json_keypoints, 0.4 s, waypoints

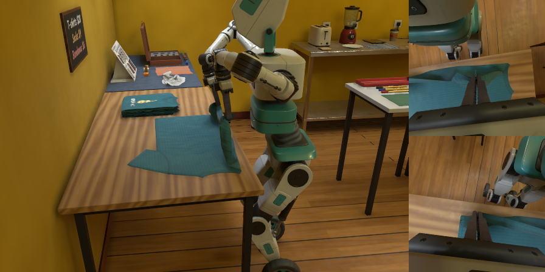R 289 -289 96, -26 -3 -97, -12 99 0, 4. L 263 158 193, -14 -2 -99, -12 99 0, 5. Base. Camera 371 1575 734, 0 -91 -41, -100 1 -2
{"right": {"points": [319.8, -285.8, 211.4, 290.3, -301.2, 95.5, 287.4, -277.5, 95.6]}, "left": {"points": [279.3, 160.1, 311.7, 261.3, 170.2, 192.9, 264.4, 145.3, 192.9]}, "base": [0.0, 0.0, 0.000]}

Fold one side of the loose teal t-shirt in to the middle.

{"right": {"points": [317.7, -282.0, 211.5, 288.4, -296.0, 95.5, 285.6, -275.9, 95.6]}, "left": {"points": [271.9, 163.3, 311.6, 253.7, 173.9, 192.8, 257.3, 147.6, 192.8]}, "base": [4.9, 0.0, -0.005]}
